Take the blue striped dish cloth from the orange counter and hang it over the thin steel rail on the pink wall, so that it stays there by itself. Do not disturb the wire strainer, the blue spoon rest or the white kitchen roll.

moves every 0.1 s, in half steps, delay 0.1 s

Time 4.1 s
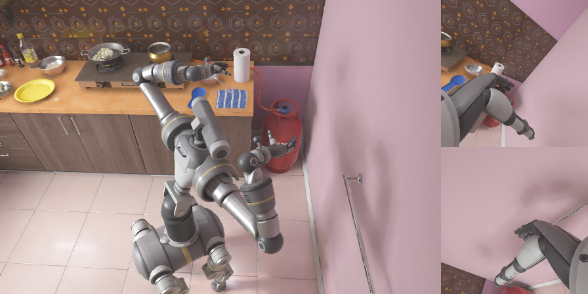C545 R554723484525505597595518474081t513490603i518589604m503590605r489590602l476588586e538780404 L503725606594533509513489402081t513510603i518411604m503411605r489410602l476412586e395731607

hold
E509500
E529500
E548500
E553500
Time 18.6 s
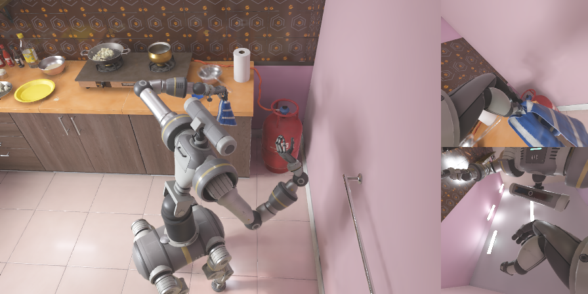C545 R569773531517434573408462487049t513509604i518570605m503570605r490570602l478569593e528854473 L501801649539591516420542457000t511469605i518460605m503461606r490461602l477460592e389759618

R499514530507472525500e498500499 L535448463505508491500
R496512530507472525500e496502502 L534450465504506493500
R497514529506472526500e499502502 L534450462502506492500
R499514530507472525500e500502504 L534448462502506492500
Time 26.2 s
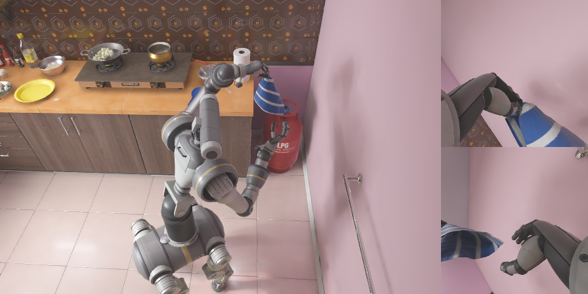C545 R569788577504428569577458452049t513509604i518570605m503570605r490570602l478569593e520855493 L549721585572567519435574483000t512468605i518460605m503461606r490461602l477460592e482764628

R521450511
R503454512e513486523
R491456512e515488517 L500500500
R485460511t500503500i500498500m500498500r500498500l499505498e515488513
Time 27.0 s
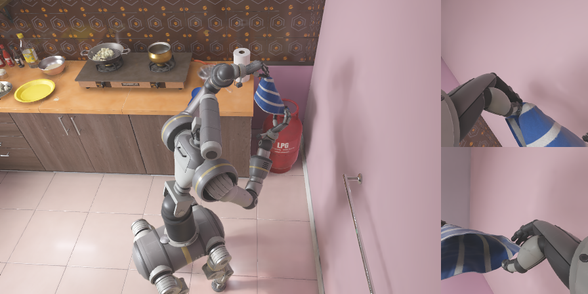C545 R569772581504428569577458452039t513514604i518565605m503565605r490566602l477567592e525850499 L549721585572567519435574483000t512468605i518460605m503461606r490461602l477460592e482763628

Rt500504500i500498500m500499500l500497500
Rt501515497i500493499m500496499r500495500l500495500
Rt500501500i500498500m500497500r500498500l500497500
Rt500501500i500496500m500495500r500495500l500496500
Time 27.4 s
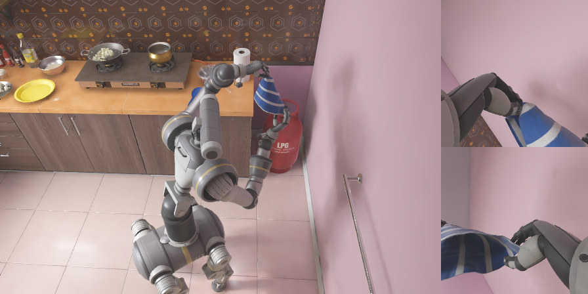C545 R569772581504428569577458452024t513524603i518559605m503561605r490560602l477562592e525851500 L549721585572567519435574483000t512468605i518460605m503461606r490461602l477460592e482764628

Rt499500501m500496500r500495500l500495500
Ri500497500m500495500r500495500
Rt500503500i500497500m500495500r500495500l500495500
Rt500503500i500497500m500495500r500495500l500495500
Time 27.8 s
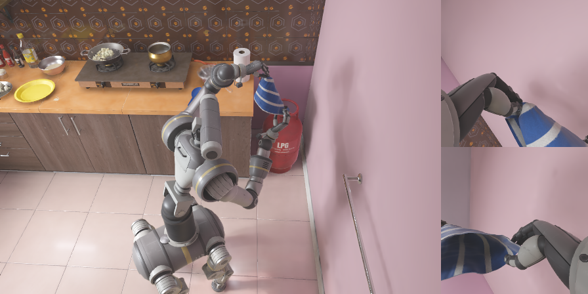C545 R569772581504428569577458452020t512524604i518556605m503555605r490555602l477557592e525851500 L549721585572567519435574483000t512468605i518460605m503461606r490461602l477460592e482764628

Rt500503500i500497500m500495500r500495500l500495500
Rt500503500i500497500m500495500r500494500l500495500
Rt500504500i500497500m500495500r500494500l500494500
Rt500504500i500496500m500495500r500494500l500494500
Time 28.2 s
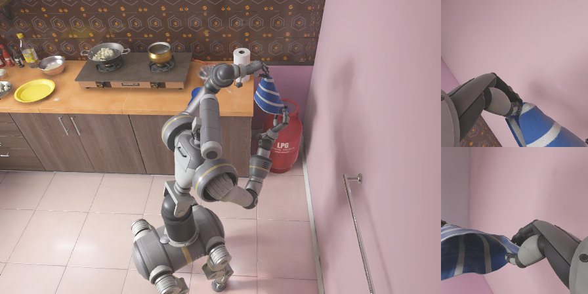C545 R569772581504428569577458452010t513528604i518552605m503548605r490547603l476549592e525851500 L549721585572567519435574483000t512468605i518460605m503461606r490461602l477460592e482764628

Rt500504500i500496500m500495500r500495500l500494500
Rt500504500i500496500m500495500
Rt500504500i500496500m500496500
Rt500504500i500496500m500495500r500496500l501496500
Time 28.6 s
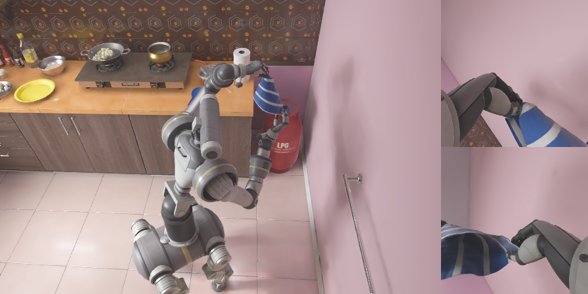C545 R569772581504428569577458452001t513532604i518548605m503543605r490542603l476544592e525851500 L549721585572567519435574483000t512468605i518460605m503461606r490461602l477460592e482764628

Rt500504500i500496500m500495500
Rt500505500i500496500
Rt500506500i500495500
Rt500508499i500494499
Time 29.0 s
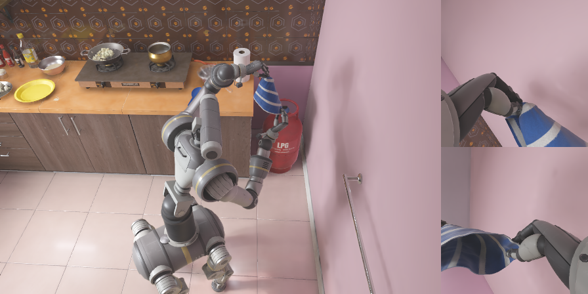C545 R569772581504428569577458452000t513534606i518545606m503540607r490538603l477540592e525851500 L549721585572567519435574483000t512468605i518460605m503461606r490461602l477460592e482764628

Rt499506499i500493498
Rt501520493i499489496m501494496
Rt503534484i497482492m501490494
Rt505544473i496476487m502487492
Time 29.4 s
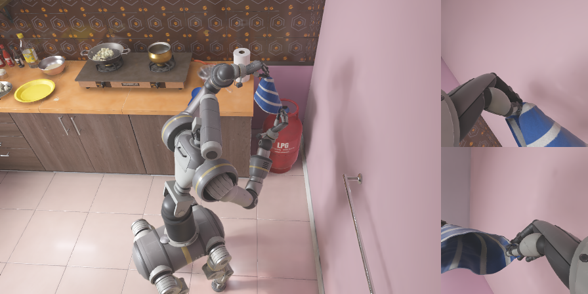C545 R569772581504428569577458452000t514535606i519544606m504539606r490538603l477540592e525851500 L549721585572567519435574483000t512468605i518460605m503461606r490461602l477460592e482764628

hold
hold
Rm502489493
hold
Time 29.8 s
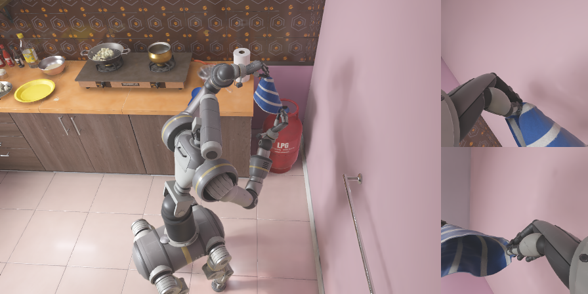C545 R569772581504428569577458452000t514536605i518544606m503538605r490538603l477540592e525851500 L549721585572567519435574483000t512468605i518460605m503461606r490461602l477460592e482764628

hold
Rt505542474
hold
hold
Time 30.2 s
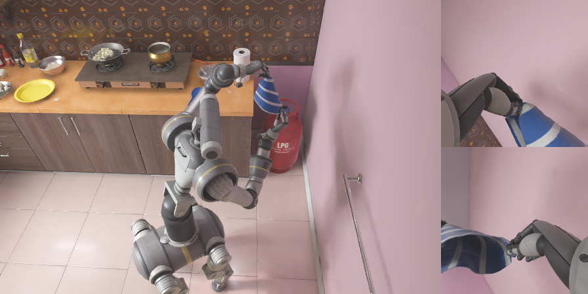C545 R569772581504428569577458452000t514536605i518544606m503538605r490538603l477540592e525851500 L549721585572567519435574483000t512468605i518460605m503461606r490461602l477460592e482764628

R500496494496502498500 L504502502
R503490488492502496500 L508504504
R507482478482504493500 L516508509
R510474469475504491500 L519510513
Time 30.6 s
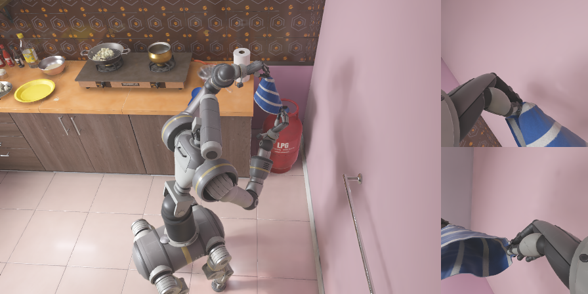C545 R569771579503431572575454453000t514536605i518544606m503538605r490538603l477540592e525851499 L550722586572567519435574483000t512468605i518460605m503461606r490461602l477460592e482764628

R510468465471506488500 L523512515
R508466462469506486500 L523512515
R508464464469506486500 L523514517
R506462464469506488500 L525514517
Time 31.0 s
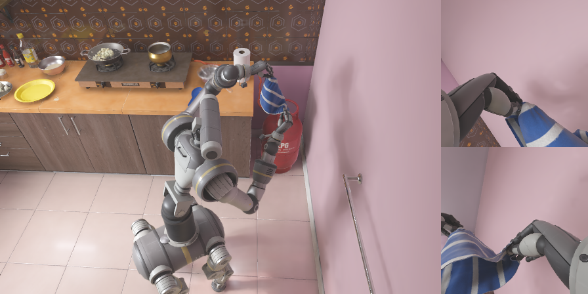C545 R572764571501450587568436463000t514537605i519545606m503538605r490538603l477540592e525853494 L556725590572567519435574483000t512468605i518460605m503461606r490461602l477460592e482768628

R506462464469508488500e463498550 L525514517
R506462464469508488500e488488541 L523512515500502500500
R508460464467508490500e519480525 L523512513
R508460468466508492500e542476508 L525514515
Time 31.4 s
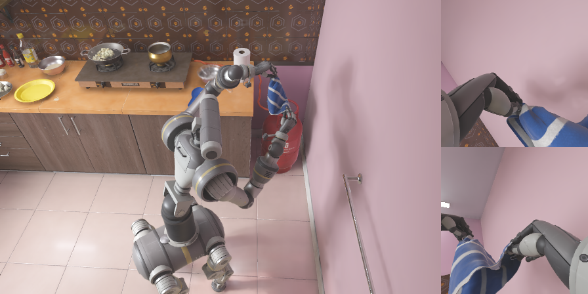C545 R573757565503469595561425474000t514537605i519545606m503538605r490538603l477540592e520852501 L560727593572567518435574483000t512468605i518460605m503461606r490461602l477460592e482770629

R508458468468510492500e561472491 L525514517
R506458468468510492500e575466478 L525514515
R504456470468510494500e584458469 L523514513
R504458472470510494500e584452461 L521512513
